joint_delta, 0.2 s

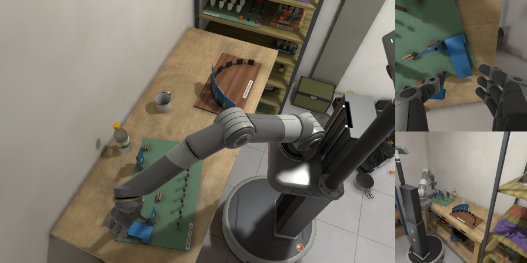R joints -32 51 1 69 -25 59 -43, 692 367 146, 20 -1 -98, 42 90 8, 73, tips 0 -49 176, 30 47 178, 0 48 178, -30 48 178. Torso joints 859. Base. Camera 361 697 1338, 9 -55 -83, -99 -15 0

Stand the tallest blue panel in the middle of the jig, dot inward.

R507496517533492451455501t500500500i500501500m500500500r500500500 B500500500
